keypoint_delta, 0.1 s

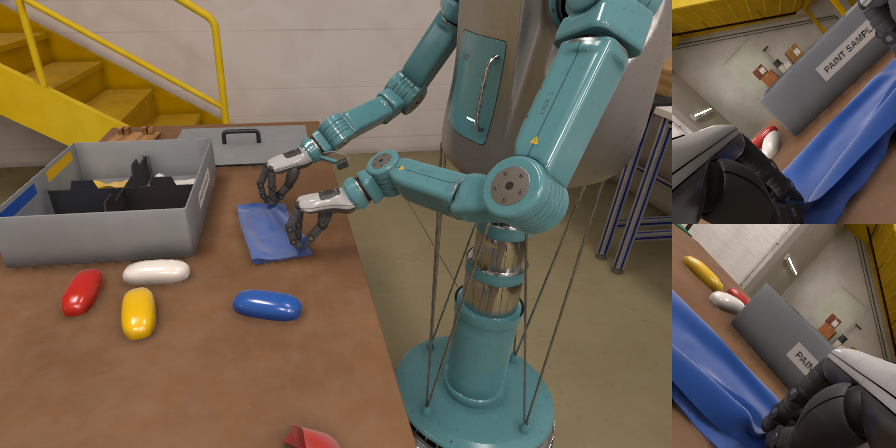R -151 481 1002, -35 93 -14, -86 -37 -34, 0, tips 12 40 124, 23 48 125, 3 54 126. L -70 480 808, -37 93 -6, 92 37 14, 0, tips 13 -40 124, 20 -50 125, 4 -52 124. Base. Camera 510, 0 48 88, 100 0 0

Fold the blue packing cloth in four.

R500500500526511510474489489t503482500i499522502m501515499 L500500500528511504472489496t502518500i501480501m500480501
